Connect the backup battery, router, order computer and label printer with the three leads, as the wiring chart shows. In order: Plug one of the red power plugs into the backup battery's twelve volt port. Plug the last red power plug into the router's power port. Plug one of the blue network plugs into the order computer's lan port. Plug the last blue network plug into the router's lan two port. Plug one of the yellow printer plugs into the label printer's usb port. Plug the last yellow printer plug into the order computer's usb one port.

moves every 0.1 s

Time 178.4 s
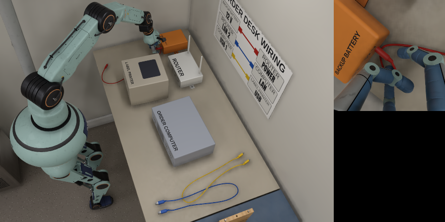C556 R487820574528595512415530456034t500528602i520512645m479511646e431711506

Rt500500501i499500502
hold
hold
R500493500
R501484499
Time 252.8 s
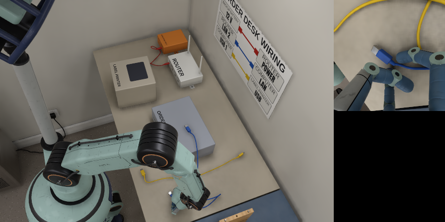C556 R511826356473592528564539434029t500528602i517510634m483510634e494688347

Ri491495499m508495500
Ri491494497m509495498
Ri490494496m510494497
Rt500500499i490494496m510494496
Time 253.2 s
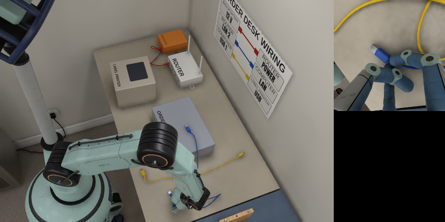C556 R511826356473592528564539434016t500528603i508504634m491504634e494688347

Rt500500498i489495494m511495494
hold
Ri490498494
Rt500500501i490499494m511499494
Rt500500502
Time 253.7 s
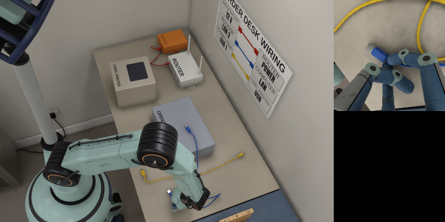C556 R511826356473592528564539434014t500528601i508501634m492501634e494688347

hold
R500499500
R500491500
R500481500
